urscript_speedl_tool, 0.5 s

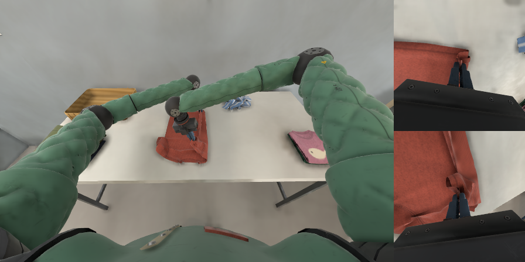R -25 545 432, 31 95 -5, 94 -32 -14, 4. L 26 584 707, 24 97 -1, 97 -24 -4, 4. Base. Head 0 48. Camera 1423, 0 75 66, 100 0 0

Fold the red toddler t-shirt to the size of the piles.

speedl(in_tool([-0.011, -0.065, 0.060, -0.16, -0.01, 0.04]), a=5) # right
rq_move(241) # right
speedl(in_tool([-0.002, -0.026, 0.019, -0.17, 0.00, 0.00]), a=5) # left
rq_move(241) # left
set_base([0.000, 0.000, 0.000])
set_head([0.00, 0.00])
